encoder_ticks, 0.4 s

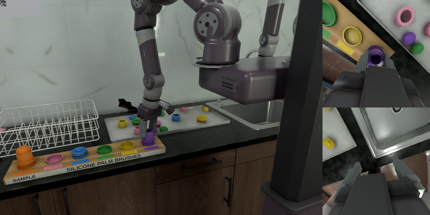R joints 12 9 49 116 -6 -1 6, 326 -246 200, 13 -3 -99, -21 -98 0, 94. L joints 29 41 48 103 0 -24 0, 313 331 72, 18 10 -98, 50 -87 0, 45. Torso joints 911. Base. Camera -492 554 451, 89 -32 -31, -34 -94 -2
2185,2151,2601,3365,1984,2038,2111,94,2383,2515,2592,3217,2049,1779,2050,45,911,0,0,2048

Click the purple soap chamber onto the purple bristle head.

2183,2144,2608,3360,1988,2045,2110,94,2383,2534,2596,3200,2050,1770,2048,32,910,0,0,2048
